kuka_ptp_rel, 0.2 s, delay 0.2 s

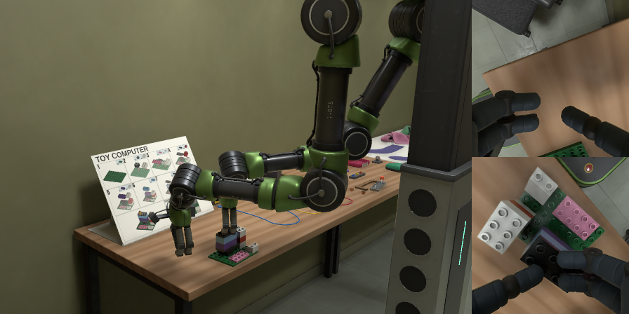R joints -55 22 63 -42 -89 -83, 437 153 76, 3 -1 -100, -77 64 -3, 12, tips 0 -15 126, 12 15 129, -12 14 127. L joints 25 -7 98 33 -67 123, 448 331 66, 0 0 -100, 90 -44 0, 19, tips 0 19 129, 12 -18 131, -12 -17 130. Torso joints 737. Base. Camera -493 1161 672, 64 -72 -26, -74 -67 2

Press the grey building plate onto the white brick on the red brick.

R: PTP_REL {A1 1.36, A2 -2.11, A3 5.28, A4 0.17, A5 -3.19, A6 -1.31}
R: GRIP(16.3)
R: SET_thumb({thumb_x 0.0, thumb_y -1.7, thumb_z 1.9})
R: SET_index({index_x 0.0, index_y 1.8, index_z 1.1})
R: SET_middle({middle_x 0.0, middle_y 1.6, middle_z 1.8})
L: PTP_REL {A1 -0.03, A2 0.03, A3 -0.08, A4 -0.01, A5 0.06, A6 0.00}
L: GRIP(19.6)
